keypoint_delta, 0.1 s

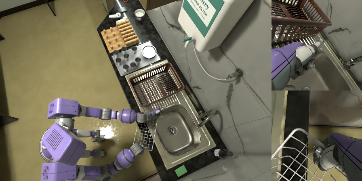R 26 1428 62, 20 75 64, -5 66 -75, 0, tips 17 51 119, 22 64 124, 4 55 126, -12 61 122. L 215 1361 282, 86 36 -36, -25 -32 -91, 0, tips 68 -93 80, 22 -39 60, 5 -38 52, -12 -36 49. Base. Camera 2293, -2 94 35, 100 2 0

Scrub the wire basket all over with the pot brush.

R500500501500499500500499500t502511494i498482493m501489495r501496499 L499491497501500503501501503t496498500i500497497m500496501r499498498 B500500500
